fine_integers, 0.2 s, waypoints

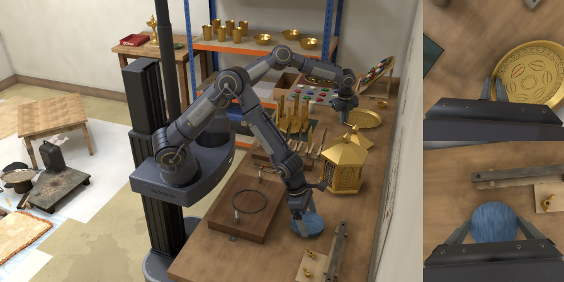R 566 -177 29, 34 0 -94, 1 -100 0, 108. L 557 552 14, 5 4 -100, 78 62 6, 10. Base. Camera 726 -1137 971, -39 74 -54, 90 43 -6
56585,-17731,2926,-30903,-95,-5491,10766,55702,55200,1384,13496,28070,918,1004,0,0,0

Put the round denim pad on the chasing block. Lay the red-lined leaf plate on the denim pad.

56546,-17693,4353,-30922,-169,-5479,9789,55790,55276,2437,13349,28131,705,0,-28,-11,0
